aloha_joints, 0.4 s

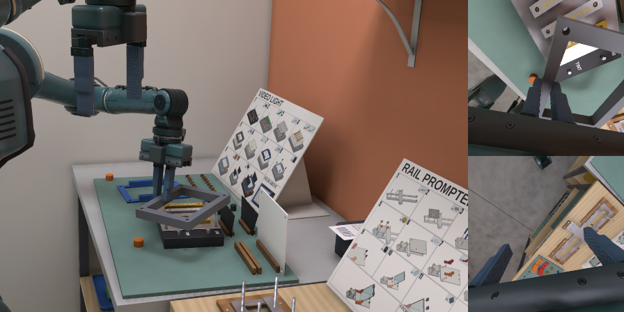R joints 143 59 -103 109 -53 112 -100, 333 -270 444, 0 0 -100, 43 90 0, 110. L joints 47 61 -51 115 81 -96 -75, 384 264 118, -8 -13 -99, 85 -53 1, 15. Torso joints 436. Base. Camera 431 -1147 620, 8 96 -28, 100 -7 4
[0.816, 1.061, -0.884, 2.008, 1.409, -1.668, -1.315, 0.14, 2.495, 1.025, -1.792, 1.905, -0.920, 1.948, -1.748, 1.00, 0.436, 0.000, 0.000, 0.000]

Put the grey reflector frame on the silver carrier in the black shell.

[0.683, 1.284, -0.792, 2.007, 1.483, -1.476, -1.000, 0.00, 2.495, 1.025, -1.792, 1.905, -0.921, 1.948, -1.749, 1.00, 0.436, 0.000, 0.000, 0.000]
